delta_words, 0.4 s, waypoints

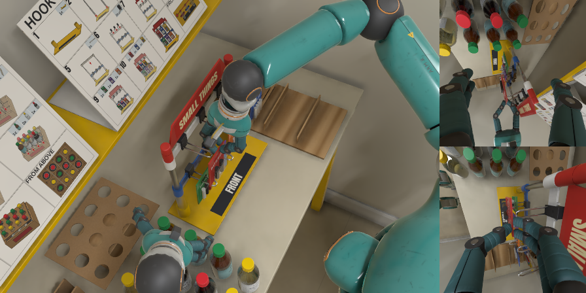R -55 912 567, -22 97 4, -85 -22 48, 0, tips 0 -9 145, 12 6 146, -12 6 146. L -147 905 376, -6 76 64, -87 -35 34, 126, tips 0 75 145, 12 -74 147, -12 -74 147. Base. Camera 1208, -5 85 53, 100 6 0

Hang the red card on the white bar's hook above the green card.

R left 15 away 10 tipaway 1 ccw 1 tipleft 1 open 1t500515493i500489495m500489495 L left 1 down 1 away 1 tipaway 0 B500500500
